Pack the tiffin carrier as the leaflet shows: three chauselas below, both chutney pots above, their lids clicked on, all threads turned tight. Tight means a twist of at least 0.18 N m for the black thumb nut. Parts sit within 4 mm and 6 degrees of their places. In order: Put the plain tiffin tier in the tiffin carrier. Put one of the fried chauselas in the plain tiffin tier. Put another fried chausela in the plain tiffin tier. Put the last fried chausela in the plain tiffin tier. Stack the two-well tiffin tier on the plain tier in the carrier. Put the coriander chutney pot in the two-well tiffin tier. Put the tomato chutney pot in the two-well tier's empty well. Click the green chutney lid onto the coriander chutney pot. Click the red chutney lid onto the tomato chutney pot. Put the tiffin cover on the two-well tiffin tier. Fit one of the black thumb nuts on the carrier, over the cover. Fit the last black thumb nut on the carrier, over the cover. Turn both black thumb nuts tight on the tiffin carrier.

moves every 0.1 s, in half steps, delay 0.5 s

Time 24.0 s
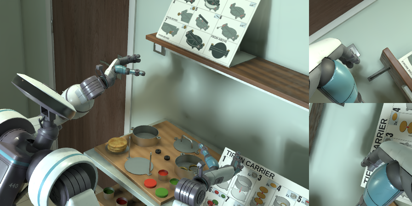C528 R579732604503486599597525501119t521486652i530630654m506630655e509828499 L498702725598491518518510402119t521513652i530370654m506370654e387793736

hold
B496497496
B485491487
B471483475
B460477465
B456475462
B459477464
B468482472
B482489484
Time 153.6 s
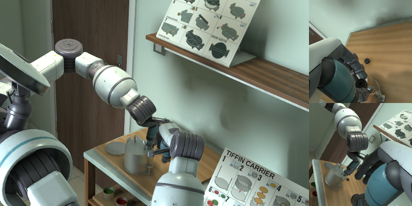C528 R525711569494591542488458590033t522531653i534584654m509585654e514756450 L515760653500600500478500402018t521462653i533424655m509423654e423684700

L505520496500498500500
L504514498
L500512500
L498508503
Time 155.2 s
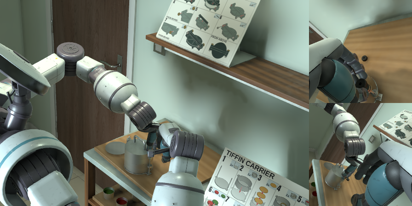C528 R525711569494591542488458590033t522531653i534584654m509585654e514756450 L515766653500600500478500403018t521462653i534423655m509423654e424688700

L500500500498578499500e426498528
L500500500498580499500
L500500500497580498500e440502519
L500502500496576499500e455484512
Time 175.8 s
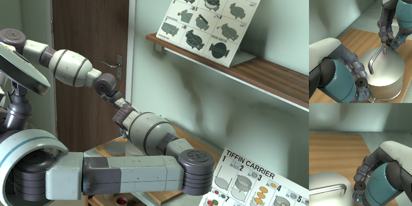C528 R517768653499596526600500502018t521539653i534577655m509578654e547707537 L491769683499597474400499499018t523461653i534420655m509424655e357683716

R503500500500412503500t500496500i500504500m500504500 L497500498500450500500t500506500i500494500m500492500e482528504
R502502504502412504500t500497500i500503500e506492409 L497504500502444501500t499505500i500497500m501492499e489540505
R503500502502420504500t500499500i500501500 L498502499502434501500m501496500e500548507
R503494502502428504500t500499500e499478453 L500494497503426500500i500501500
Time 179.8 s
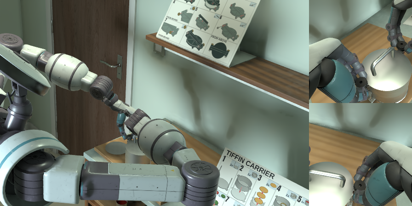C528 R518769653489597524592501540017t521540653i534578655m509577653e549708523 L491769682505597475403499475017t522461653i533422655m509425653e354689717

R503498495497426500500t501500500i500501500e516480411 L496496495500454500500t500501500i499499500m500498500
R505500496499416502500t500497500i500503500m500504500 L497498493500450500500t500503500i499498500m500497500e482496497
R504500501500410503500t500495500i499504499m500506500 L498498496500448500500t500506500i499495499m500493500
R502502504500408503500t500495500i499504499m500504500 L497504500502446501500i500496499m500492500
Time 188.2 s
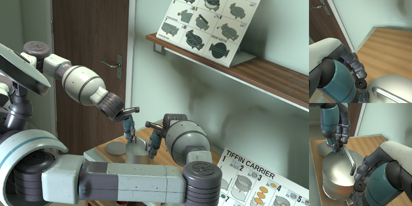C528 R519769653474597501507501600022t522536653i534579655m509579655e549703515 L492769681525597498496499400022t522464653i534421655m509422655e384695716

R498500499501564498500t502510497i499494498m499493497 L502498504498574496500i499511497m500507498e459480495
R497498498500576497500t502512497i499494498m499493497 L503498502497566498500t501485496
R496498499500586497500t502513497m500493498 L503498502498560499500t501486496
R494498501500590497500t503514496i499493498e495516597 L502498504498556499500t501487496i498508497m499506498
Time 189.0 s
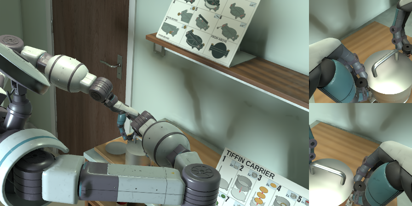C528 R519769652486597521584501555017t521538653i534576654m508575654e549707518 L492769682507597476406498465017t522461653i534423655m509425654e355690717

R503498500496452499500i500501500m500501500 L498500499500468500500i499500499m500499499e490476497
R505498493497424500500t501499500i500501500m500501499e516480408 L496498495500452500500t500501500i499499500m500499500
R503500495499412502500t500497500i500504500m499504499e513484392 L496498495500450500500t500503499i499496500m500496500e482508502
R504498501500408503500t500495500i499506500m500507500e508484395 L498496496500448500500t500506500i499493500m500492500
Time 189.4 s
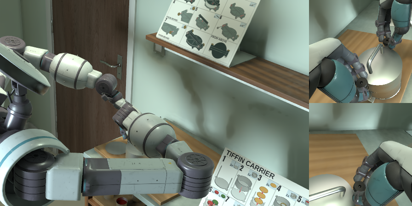C528 R518769652501596526600500495019t520537653i534577655m509576655e547711538 L492769682499597474400499503018t522462653i535422655m509424655e356692718

R503506502500410503500t500497500i499505499 L496508499499442502500t500506500i500494500m500491500e495528504
R505498503503418502500i499504499e502486435 L498500499502434501500t500503500i500497499m500495500e509536501
R504500501502428504500i500501500e500470458 L498500496502424501500t500499500m500499500
R503496502500434503500i500499500 L499496494503416500500t500499500i500501500
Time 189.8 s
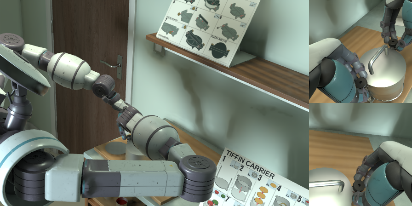C528 R519768652493597523595500530022t521536653i534580655m509577654e548710532 L492769682504596474402499480022t521464653i534421655m509423654e355688717

R503500502500438503500 L500500493503410502500
R505500503502442504500i500499500 L502502494503408502500m500501500e614502495
R505500503502446504500 L503502492503410502500e626488489
R502498504503458502500 L502500494503430502500e606484485
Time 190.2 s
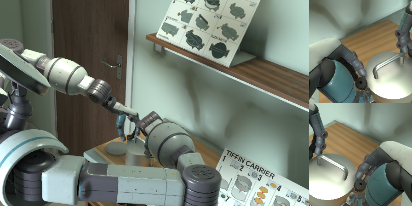C528 R518769653480597513559501581032t521532653i533586654m509584654e549706515 L491769682515596478421498438034t521470653i534415654m509414654e354695718

R499500502502480501500 L499502494502464504500
Rt501499500 L498498499
hold
hold
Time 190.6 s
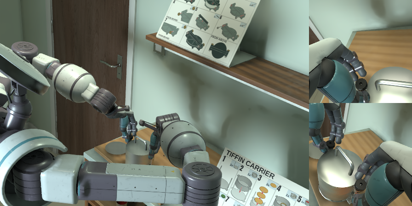C528 R519769652475597503518501598032t521532653i533585654m509584654e549702513 L491769681526596492477498403033t521469653i534416655m509415654e370697718

hold
R503502502499498502500t500501500m500499500 L501502498502498501500t500499500i500502500m500501500
R503502502499496502500t500505500i500496500m500495500 L501502498500496500500t500496500i500505500m500504500
R500502503i500493500 Li500505500m500504500
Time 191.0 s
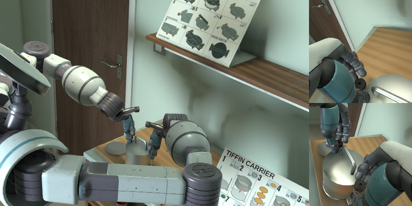C528 R519769653475597501504500600032t521532653i533585654m509584654e549704514 L492769681526597499501499400033t521469653i534416655m509416654e384695716

R500500500500504500500t500504500i500496500m500495500 L499500502499506502500t500496500i500505500m500504500
R498500499501522498500t500504500i500496500m501500500 L498500503500536500500t500496500i500504500m500504500
R498500496501540498500i500501500m500501500 L499500504500570500500m500504500e408494513
R496500495498550499500t500501500i500499500m500499500e500506483 L497500505500588500500t500501500i500501500m499500500
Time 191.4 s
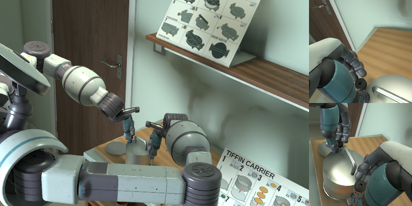C528 R519769653474597500503501600032t522532653i533584654m509584654e549704515 L492769681526597500502500400031t521468653i534417655m509416654e384695716

R497500498498556499500t500505499i499497499m499495499e500534490 L498500506500594497500t500492498i499504499m499503499
R500500497501558498500t501513496i499492498m499490497 L501500506498588496500t501482495i498509497m499507497
R502500497501560498500t502520493i498489497m499487495 L504498505497578498500t501479493i498511496m500509496e427496500
R500500497500562497500t502518494i499490497m500489496 L502498504497572498500t501482494m500507497
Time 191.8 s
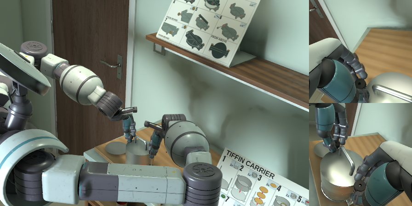C528 R519769653474597503514500599022t522537653i534580655m509580655e549704514 L492769681524597495484499401021t522464653i534423655m509421654e381695717

R500500497500572497500i499490497 L502498504497566498500t500483495i498511497
R497498498500584500500e496512571 L501498506497558498500e488488499
R496498499500590500500t501516495 L501498506500554497500
R496498499500590497500t500512496i498493498m499493497e489510610 L502498504500552497500t500488497i499509498m500505499
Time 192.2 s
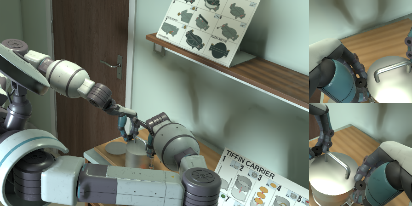C528 R519769653478597513553501585018t522540653i534579654m509578655e549707512 L491769681516597481427498432017t523461653i534423655m508424653e359695718

R496498499497582498500t500504499i499498500m500498499 L502498504498552499500t500496499i500503499m500502499
R496498499497564498500t500501500i500501500m500501500 L502498504498544499500t500501500i500500499m500500499
R498498499497512498500t501501500e497496522 L500498503498508499500i499500500e504496498
R503500500498458499500t501501500i500502500m500501500 L498498499499470502500t499501500i499500500m500499500
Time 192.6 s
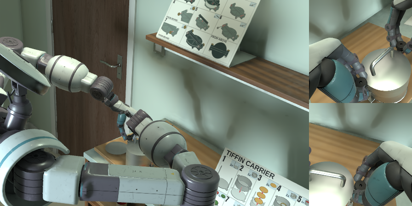C528 R519769653488597523591501542017t522540652i534578654m509578655e549711521 L492769681506597475404498473017t523460652i534423655m509424653e354693717

R505500496499426502500t501500499i500502500m500502500e516478408 L496496495499454502500t499501500i499499500
R505500493499412502500t500498499i500503500m500504500 L497498493500450500500t500503499i500498499m500496500
R506500499499406502500t499495500i500505500m500506500e510486392 L498500496502446501500t500505500i500494499m500494500
R503502502500408503500t499495501i500505500m500504500 L497502498502444501500t499505500m500493500
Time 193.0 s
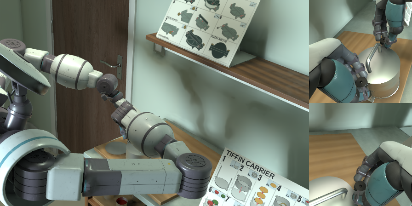C528 R518769653502597526600500492020t521538653i534578654m509579655e546715541 L492769682498596474400500505019t524462653i535421655m509423653e356695718

R503498502502418504500t499496501i499503500e501484432 L497500498503436500500t499503501i500497500m500495501e509534504
R503500502502426504500i499500500e501468457 L497500498503426500500m500499501
R503500502502432504500 L498500496502416501500
R503498502502438504500i500498500e500482490 L500500493502410501500
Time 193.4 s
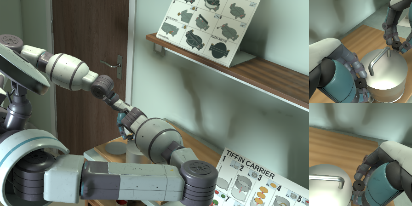C528 R519769653489597521589500545025t523537652i534582655m509582655e548711527 L492769682507596474404499471024t523464652i534419655m509420653e354690717

R505498503503442502500t499504500i500498500m500499500 L501502491502408501500t499497500i500502500m500502500
R504498505503446502500t499505500i500495500m500499500 L503502492503410502500t499495500i500505500m500505500e622502491
R500500503502456504500t500505500i500495500 L502500494502426504500t500495500e611500485
R500498503500478503500t500505500i500495500 L501500496502460504500t500495500i500505500m500505500
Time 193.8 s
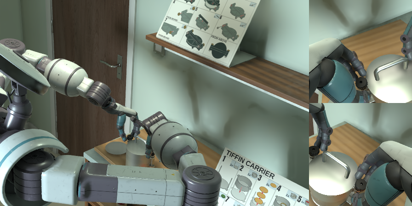C528 R519769653479597510549502587032t522532653i533586655m509585655e549706514 L491769682518596481431499427033t522468653i534415655m509414654e356694718

R500498500500502500500t500501500i500499500m500499500 L498500499502502504500t500496500i500505500m500505500
R497498498500526500500t501507498i499496499m500495499 L496500502500544503500t501496499i499502499m500502499
R498498496500544500500t502516495i499492497m500491497 L497500505500576500500t501487496i499505498m500506497e404496511
R498500496501554498500t502522492i498488496m499489496e499498487 L498500506500590500500t501480493i498508497m500508496
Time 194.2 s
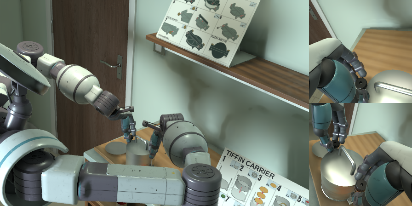C528 R519769653475597501509501600027t521536653i533582655m509584655e549705514 L492769681527596496491498400026t521465653i534418655m509418654e376696717

R498500496501558498500t502518493 L500500507498594499500t500482494
R500498497501560498500t502519494i498488497m499488496 L500498507500586497500t500482494i499510497m500508497e410500500
R501498498501560498500t502519493i498487496 L501498506498576496500
R500498497500564497500 L501500506497570498500
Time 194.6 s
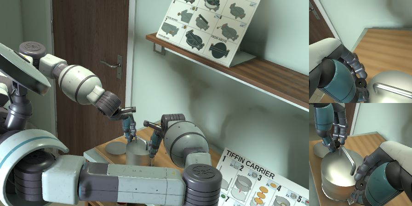C528 R519769653474597503516501599020t522541653i534580655m509583655e549705514 L492769681524597494480499402019t522462653i534422654m509422654e379696717

R498498496498576499500m500490496e499510553 L501498506498564499500t499483494e478488499
R498498496498586499500t501518494i499489497 L501498506498558499500t499483495i498509498
R497498498500590497500e492508597 L501498506498554499500t499484495
R496498499500588497500t500511497i499493498m500495498 L501498506498552499500t499490497i499506498m499505498
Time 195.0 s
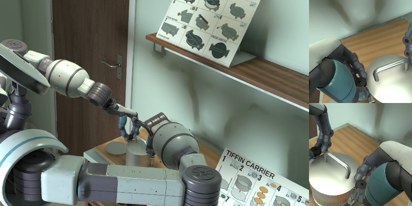C528 R519769653478597514556501583017t522543652i533579655m508581654e549705513 L492769681515597481424499435017t523459652i534422654m509422654e358695718

R496498499498580496500t500502500i499499500m500499500e484512602 L501500506498552499500t500499499i500501499m500501499
R498498499497552498500t500500499i499501500m500501500 L500498503498536499500t500501500i500500499m500500499
R501498498497494498500t500501499i499502500 L499498502498496499500m501500500
R505500496498446499500t500501499m500502500e515480434 L497498500500462500500t499501500i499500500m500499500e485478497
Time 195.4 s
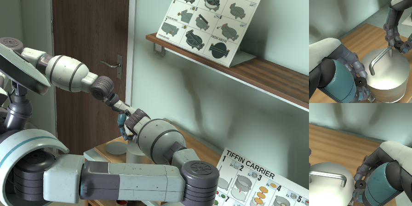C528 R518769653489597524593501538017t523542652i534579655m509580654e549709523 L492769681505597475403499476017t523459652i534422654m509422654e354693718

R506498495499420502500t500501500i500502500 L496498495500450500500t499501500
R506498495499410502500t499498500i500504500m500504500e513484392 L496498495500448500500t499504500i500497500m500496500
R506500499500406503500i500504500m500503500e507486397 L498500499500446500500t500504500i500497500m500496500
R503500502500410503500m500501500 L498500499502442501500e503514502
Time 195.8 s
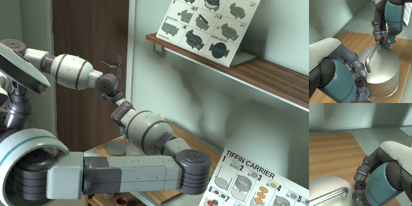C528 R518769654502597526600500493020t522540653i534579655m509581654e546711542 L492769682498596474400499504020t524461653i535420654m509421654e357695718

R503500502503420502500t500496500i500501500e500484441 L497500498502432501500t500503500i500499500m500499500e517534504
R503500502503428502500t499496500e501472461 L498500496502424501500t499503500
R503496502502434504500t499496501 L499498494502416501500
R503500502502440504500i500499500 L499502492502408501500i499500500e596508499
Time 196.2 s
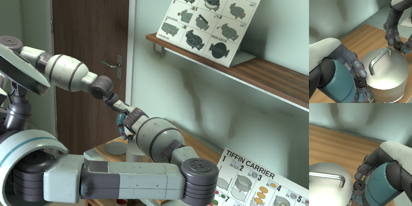C528 R519769653488597520587500550025t523538653i533583655m509584654e549708526 L491769681508596474405499467025t523463653i534418654m509417654e354692717

R505500503502444504500t500503500i500496500 L501502491502406501500t499497500i499503500m500503500e617500494
R502498504503446502500t500505500i500495500 L503502492502410504500i499504500m500504500e626500489
R499500504503462502500t500505500i500495500 L500502493502436504500i500504500m500504500e594504488
R500498503502484501500t500504500i500495500 L501500496502472504500t500498500i500504500m500504500
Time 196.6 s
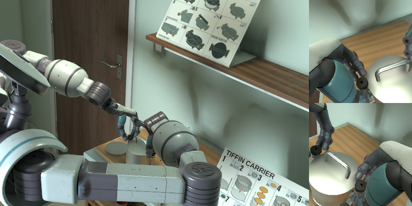C528 R519769653478597510545501589030t522534653i533585655m509584654e549703514 L491769682519596482435499424030t522467653i534416654m509415654e357696718

R498498499500510500500t499500500i500499500 L497502500502516504500t500498500i500504500m500504500
R497498498500534500500t500506498i500496499m500496499 L497500505500556503500i500504500m500504500
R495500497500548500500t501515495i499492497m500492497e499494484 L497500505499582502500t500501500i500499500m500499500e393494512
R497500498500554500500t503523492i498488496m500489496e499526487 L497500505498594499500t500491498i499504499m499503499
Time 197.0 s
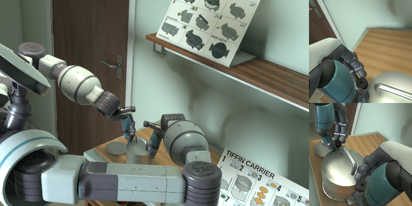C528 R519769653475597501506501600026t522536653i533581655m509584654e549703515 L492769681527596497496498400025t521465653i533419654m509418654e378697717

R500500497501556498500t504522492i498488496m499490496 L499500504498594499500t501482495i498510497m499508497
R500498497501558498500t504523492i498487496m499489496 L502500504498584499500t502476492i498514495m499511495e422496499
R500498497500560497500 L502498504497574498500t502480493m500509496
R498498499500568497500 L500500503497568498500i498514496m500509497
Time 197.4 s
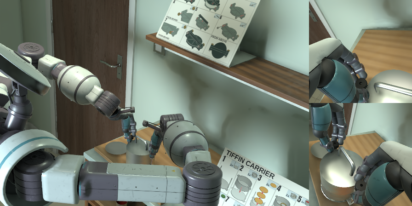C528 R519769653475597504519501598020t521540652i534579655m509582654e549702514 L492769681524597493475499403021t522464653i534422655m509423654e377697717

R497498498501580498500t503521493m500490497 L500498503497562498500t501481494m500508497e481492499
R495498497501588498500 L502498504497556498500
R496498499498590499500t503519494i498489496m500491497e489512605 L502498504498554499500t501483495i498513496m499507497
R494498501497586498500t501509497i499495498m500496498 L502498504498552499500t500492498i499506498m500504499
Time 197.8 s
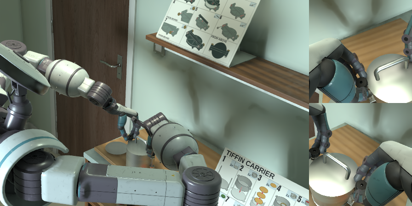C528 R519769653479597514558501581017t521542652i534578654m508581653e549706513 L492769681514597480421498438016t522460652i534422654m509425653e357696718

R494498501497578498500t500501500i500501500m500501500e480510604 L502500504498550499500t500500499i500500499m501500500
R497500498497536498500t499500500 L500500503498524499500t500501500i500499500m500499500
R501498498497476498500i500501500m500501500 L497498500498484499500
R505498496497434500500t500501499i500501500m500501500e516480423 L495498497500458500500t499500500i499500500m500499500
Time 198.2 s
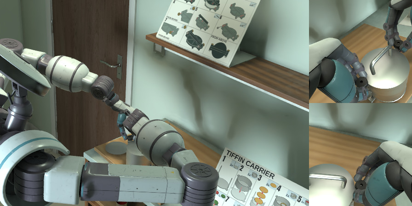C528 R518769653491596525594500533017t522542652i534577654m509580653e549711524 L492769681504597474402498479016t522460652i534421655m509425653e354695718

R506500495499416502500t500500499i500502500m500502500 L497496493500450500500t500501500i499500500m500498500
R507500497500410503500t500498499i500504500m500504500e513484389 L498500496500448500500t500504500i499497500m500495500
R504502501500406503500t499498499i500503500m500502500 L498500499502446501500m500495500
R505500503500414503500e503486423 L497500498502440501500t500502500i500497500e506518502
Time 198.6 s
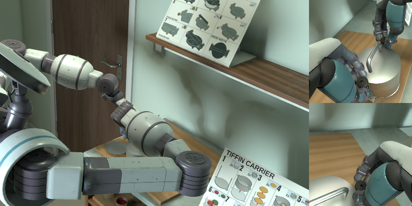C528 R518769654501597525600500496020t521539653i534579654m509581654e546713542 L492769682499596473400499502020t523462652i534419655m509424654e357695718

R503500502502426504500t500497500i500502500m500499500e501478450 L497500498500430500500t500502500m500497500
R500498503502432504500t500496501e502470467 L498500499502424501500t499503501i500500499
R503498502502436504500m500500501 L499500494502416501500m500499501
R505498503502440504500t500497501 L500500493502408501500m500499501
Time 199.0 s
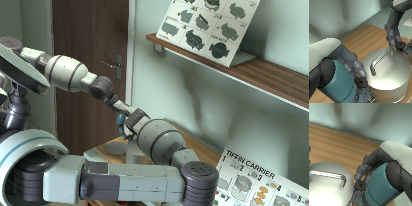C528 R519769653487597520584500554025t521538652i534582654m509584653e549710524 L492769682508596475406499465025t522464652i533417655m509420654e353693717

R505500503502444504500 L501502491503408502500
R504498505503448502500e501506513 L503502492502414504500e626490484
R500498503503466502500 L502500494502442504500e590482488
R499498502
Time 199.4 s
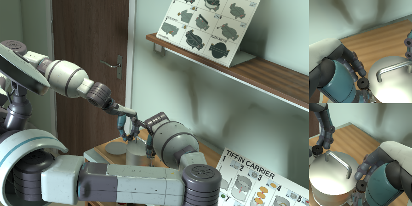C528 R518769653478597509543502590029t521534652i534584654m509584653e549705513 L491769682520596482438498422031t522467653i533415655m509416654e358696718

L497500498502496504500
R496496502500500500500 Lt500501500
Ri500499500m500499500 Lt500499500m500501500
R502502501500498500500t501504500i500496500m500496500 L501504498t500495500i500503500m500505500
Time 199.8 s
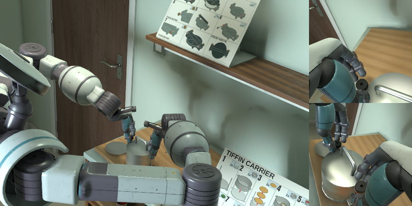C528 R519769653475597500505501600032t521532653i534584654m509584654e549705514 L492769681527596498497498400032t521468653i533415654m509416655e379698717

R504502501500496500500i500496500m500495500 L501504498500498500500i500507500
Ri500496500m500495500 Lt500496500i500504500m500505500
R503500500500502500500t500503500i500496500m500495500 L500502500500502500500t500501500i500504500m500505500
R501500498500518500500i500496500 L500502503499528502500t500499499i500499500m500501499
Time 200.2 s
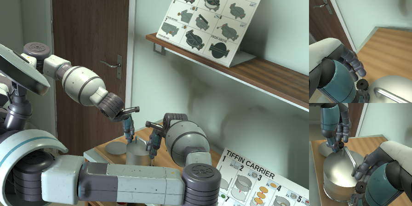C528 R519769653475597500503501600031t521532653i534584654m509584654e549705515 L491769681526597500502499400032t521468653i533415654m509416655e384696716

R500500497500538500500t500503500m501500500 L501502506500562500500t501491498i500503499m500503498e419490511
R497500498498550499500t500505499i499497499m500496498e499502484 L498502506498584499500t501482495i499507498m500506497
R495500497498554499500t501515496i498493498m500492497e499534487 L495500507500594497500t502473492i499512497m499511496
R497502498501558498500t503520493i498490496m499489495 L499500509500592497500
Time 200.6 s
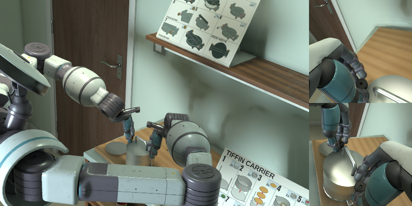C528 R519769653474597500502501600023t521536653i534579654m509579655e549706515 L492769681526597500503499400023t521465653i533420654m509421655e385697716

R500500497501560498500t503518494i499491497m499490496 L501498508500584497500t500476492i498512496m499512495e420498499
R500500500501562498500t502517495i499490497 L503500507497576498500t499479493i498510497m500510496
R498500499500572497500m500491497 L501500506497566498500t499481494m500509497
R496500499498584499500 L501500506497560498500t499483494i498509497m500508497e484490498
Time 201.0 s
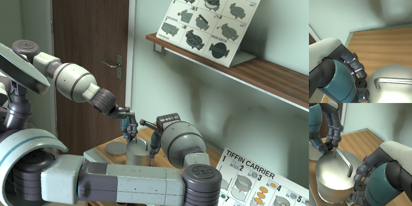C528 R519769653475597506530502595019t521538653i534577655m509578654e549704513 L492769681521597488457498410018t523461652i533422654m509423654e371695718

R496500499500590497500i498491497m500493497e494510591 L502500504497556498500t499484495i498508498
R494498501500590497500t501513497i498493498m500494498 L502500504498552499500t499487496i499507498m500506497
R494498501498584499500t500505498i499498499m500498499e484512609 L502500504498550499500t500495499i500503499m500503499
R494500501497570498500t500501500i500501500m500501500 L503500502498546499500t500501500i501500500m500500501
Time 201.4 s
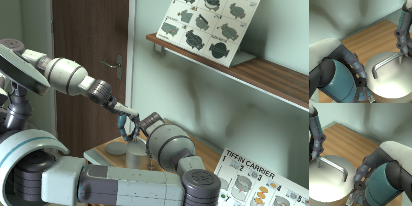C528 R519769653481597517570501572017t522539652i534577654m508575654e549710514 L492769681511597477413498451017t524461653i534423654m509424653e355695718

R499500502497518498500t501500500 L502500501498514499500m500499500
R503500500496460499500t501500500i500501500m500501500e508484457 L497500500500474500500t499500500i500499500
R503500495497428500500i500501500m500501500 L496498495500454500500t499500500m500499500
R503500495499414502500t499498500i500503500m500503500e514480397 L497498493500448500500t500502500i499498500m500497500
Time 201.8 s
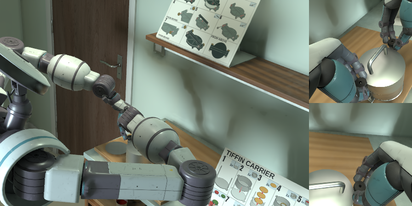C528 R519769653496596526599501513017t521538653i534576654m509575654e548714531 L492769681502597474401499490017t524461653i534422654m509423654e355693718

R506502499500410503500t499495500i500506500m500506500 L498500496500448500500t500505500i499495500m500494500
R503500502500410503500i500505500m500506500e506484409 L498500499502448501500t499505500m500493500
R503502502500418503500i499504500 L497502498502440501500t498503500i500497500e513526502
R503498502500428503500i499501500e501476461 L497500498502430501500m500499500
